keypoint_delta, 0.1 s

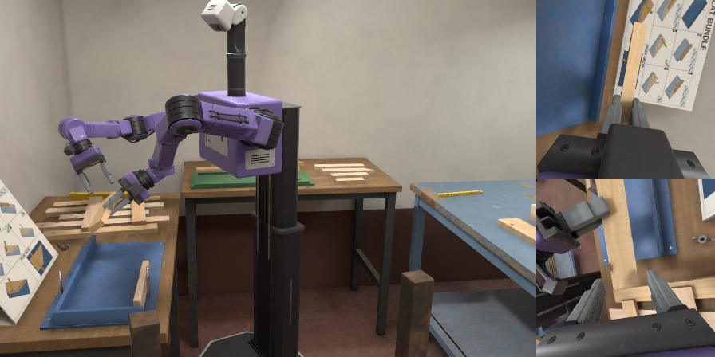R -553 508 1701, 45 85 -26, -89 44 -13, 66. L -488 544 1572, -72 55 -42, -58 -81 -8, 17. Base. Camera 1530, 0 27 96, 100 -1 0

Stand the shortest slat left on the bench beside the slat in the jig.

R512502560486514504481501499 L511494446527541503526521503 B500500500
